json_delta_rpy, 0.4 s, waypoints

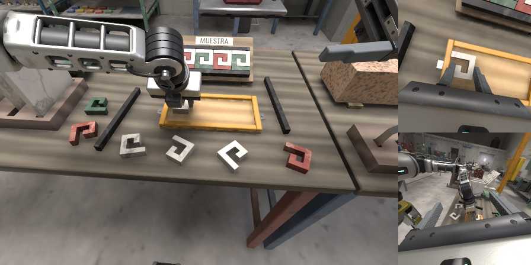R 417 -138 282, -11 99 -7, 91 13 40, 110. L 505 82 42, 47 0 -88, 0 -100 0, 42. Base. Camera 117 6 379, 64 5 -76, 7 -100 0

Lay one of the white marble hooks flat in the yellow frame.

{"left": {"position": {"x": -0.2, "y": -0.1, "z": -4.1}, "rotation": {"roll": 0.3, "pitch": -0.3, "yaw": -0.1}, "grip": 0.47}}
